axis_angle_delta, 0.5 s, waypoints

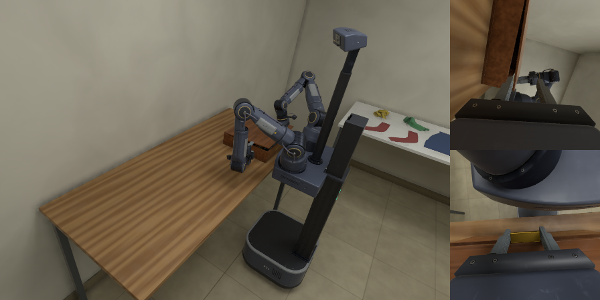R 229 -136 118, -35 0 -94, -1 100 0, 60. L 316 168 139, 18 -98 -4, 17 -1 99, 50. Base. Camera -248 1440 1006, 42 -72 -55, -82 -56 11

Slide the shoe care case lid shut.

right position: -0.2 -0.1 -1.3; rotation: 0.00 -0.97 0.24 2.0; gripper: 5.5
left position: 0.0 0.0 0.0; rotation: -0.26 0.91 -0.31 0.2
base: 0.0 0.0 0.0
